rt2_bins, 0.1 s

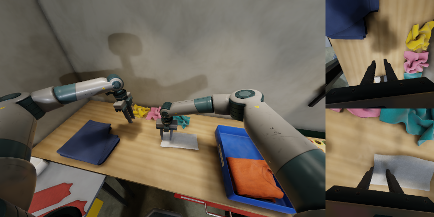R 579 63 27, 0 0 -100, 5 -100 0, 47. L 588 295 167, 0 -14 -99, 100 0 0, 30. Base. Camera 140 16 678, 75 12 -65, 16 -99 0

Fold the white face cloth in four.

0 128 131 128 124 128 128 156 128 128 128 128 128 128 195 128 128 128
